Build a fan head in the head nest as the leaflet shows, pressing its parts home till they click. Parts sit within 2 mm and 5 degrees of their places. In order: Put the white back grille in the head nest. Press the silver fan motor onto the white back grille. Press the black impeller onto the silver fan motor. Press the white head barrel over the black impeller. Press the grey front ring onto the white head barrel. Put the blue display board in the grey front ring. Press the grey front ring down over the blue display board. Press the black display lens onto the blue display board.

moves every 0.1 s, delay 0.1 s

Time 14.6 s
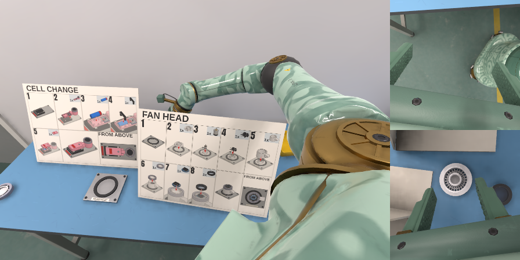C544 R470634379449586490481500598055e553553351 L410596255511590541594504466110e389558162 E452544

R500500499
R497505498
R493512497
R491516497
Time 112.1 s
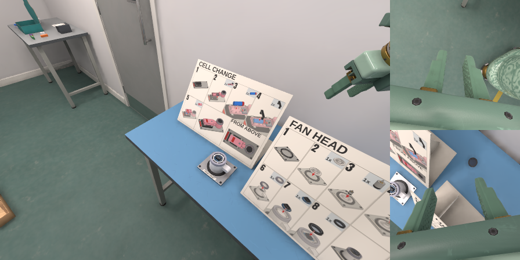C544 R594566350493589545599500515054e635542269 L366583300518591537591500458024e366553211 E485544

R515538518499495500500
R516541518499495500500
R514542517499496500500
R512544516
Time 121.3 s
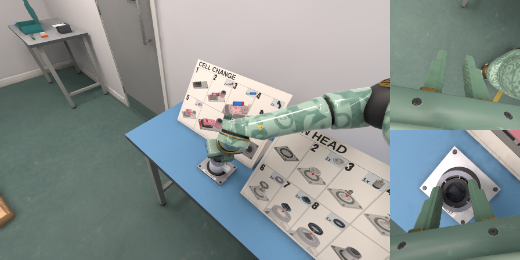C544 R522631352493591541598500519036e590550318 L366583300518591537591500458024e366553212 E485544

R500513500
hold
hold
R500506500
R501500500498500500511
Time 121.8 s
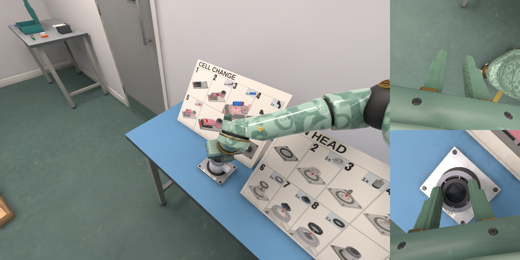C544 R522631352492591541598500519036e590550318 L366583300518591537591500458024e366553212 E485544

R500499500
hold
hold
hold
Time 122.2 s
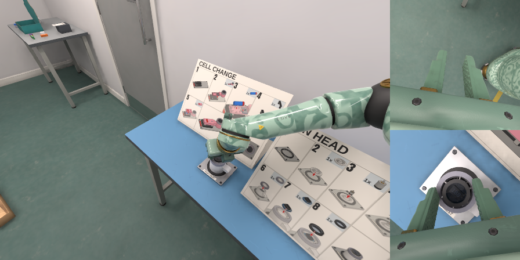C544 R522631351493592539598500519047e590549317 L366582300518591537591500458024e366553211 E485544

hold
R500488497499500500500
R500475493498500500533e505483499
R502462490496500500500e506475498
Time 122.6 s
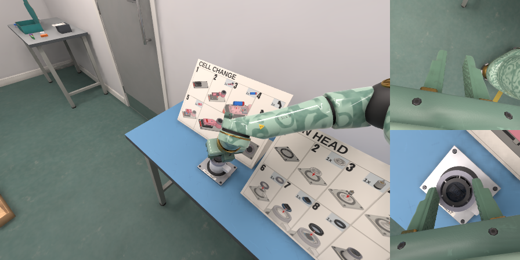C544 R522629351492592539598500519047e591548317 L366582300518591537591500458024e366553211 E485544

R503455488495501499500
R503453489498501499500
R502455490501501500500
R503462491503500500500
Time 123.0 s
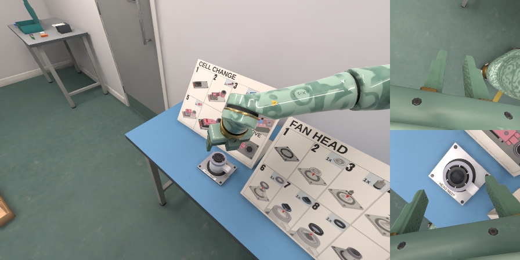C544 R523608346493593536598501517080e596535315 L366583300518591537591500458024e366553211 E485544

R503473493504499500500
R502485497503499500500
R501495499
hold
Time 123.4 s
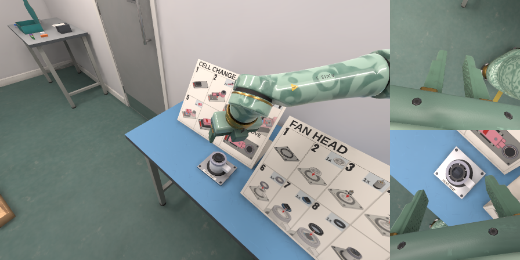C544 R524598344492591540598500518080e598531313 L366583300518591537591500458024e366553211 E485544

hold
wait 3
R499500499
hold
hold
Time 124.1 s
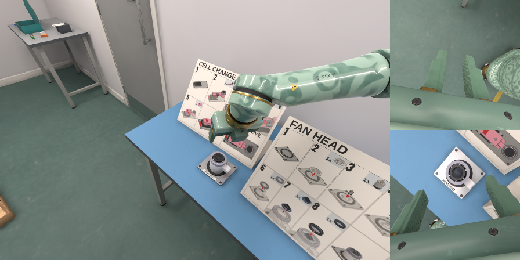C544 R524598343492592540598500518080e598531313 L366583300518591537591500458024e366553211 E485544

hold
hold
hold
hold
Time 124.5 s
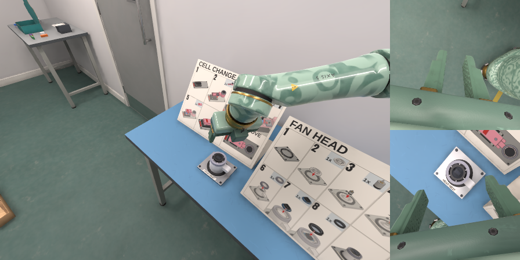C544 R524598343492592540598500518080e598531313 L366583300518591537591500458024e366553211 E485544

hold
hold
hold
hold
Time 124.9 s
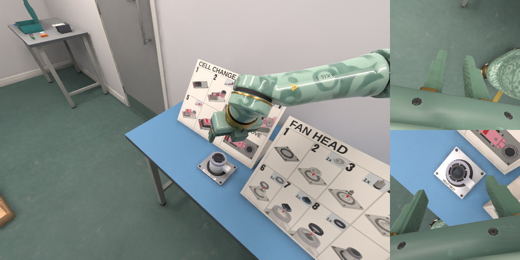C544 R524598343492592540598500518080e598531313 L366583300518591537591500458024e366553211 E485544

done
